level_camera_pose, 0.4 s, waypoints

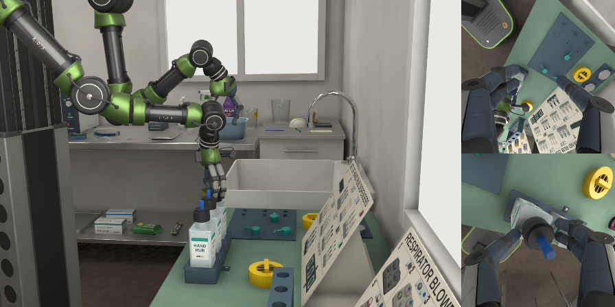R -56 422 1431, 11 95 -28, 36 -30 -88, 50, tips 0 -34 145, 12 32 146, -12 33 146. L -26 233 1631, 0 100 0, 94 0 34, 54, tips 0 36 145, 12 -35 146, -12 -35 146. Base. Camera 592, 0 20 98, 100 2 0
R486606608511595472536470412050t500500500i500500500m500500500 L493558658500600500594500534054t500500500i500500500m500500500 B500500500

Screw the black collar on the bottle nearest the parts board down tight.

R486606608529596495594470484050t500499500 L493558658500600500594500534055m500499500
